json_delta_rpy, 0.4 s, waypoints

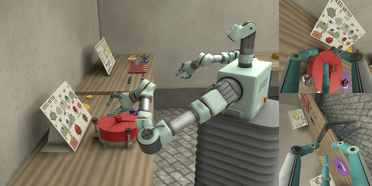R 557 -353 235, 79 -21 -58, -35 61 -71, 38, tips 0 -27 147, 23 14 146, -23 13 146. L 562 358 234, 79 21 -58, 61 -11 79, 48, tips 0 32 147, 28 -16 147, -28 -15 147. Base. Camera -349 1322 844, 56 -74 -37, -80 -59 -3

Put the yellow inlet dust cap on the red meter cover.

{"right": {"position": {"x": -0.1, "y": -0.4, "z": -0.1}, "grip": 0.26, "thumb": {"thumb_x": 0.0, "thumb_y": 0.4, "thumb_z": -0.8}, "index": {"index_x": 0.0, "index_y": 0.1, "index_z": 0.0}, "middle": {"middle_x": 0.0, "middle_y": 0.0, "middle_z": -0.2}}, "left": {"position": {"x": 0.0, "y": -0.4, "z": 0.1}, "rotation": {"roll": 0.1, "pitch": 0.0, "yaw": 0.0}, "index": {"index_x": 0.3, "index_y": 0.5, "index_z": 0.4}, "middle": {"middle_x": -0.4, "middle_y": 0.0, "middle_z": 0.0}}, "base": {"forward": 31.4, "left": -105.1, "turn_left": 14.4}}
